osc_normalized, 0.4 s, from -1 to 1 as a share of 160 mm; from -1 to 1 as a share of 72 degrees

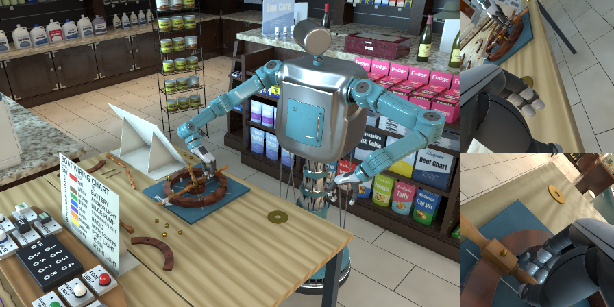R 545 -203 55, 0 3 -100, -1 100 3, 11, tips 15 32 124, 21 57 125, 5 57 125. L 400 380 117, 1 0 -100, -27 96 -1, 49, tips 16 -15 124, 22 -78 125, 4 -79 125. Base. Camera 1579 995 991, -62 -63 -47, -70 71 -3

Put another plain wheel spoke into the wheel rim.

[0.001, 0.000, -0.052, 0.000, 0.000, 0.000, 1.00, 0.000, 0.000, 0.000, 0.000, 0.000, 0.000, 0.000, 0.000, 0.000, 0.000, 0.000, 0.000, 0.000, 0.000, 0.000, -0.01, 0.000, 0.000, 0.000, 0.000, 0.000, 0.000, 0.000, 0.000, 0.000, 0.000, 0.000, 0.000]
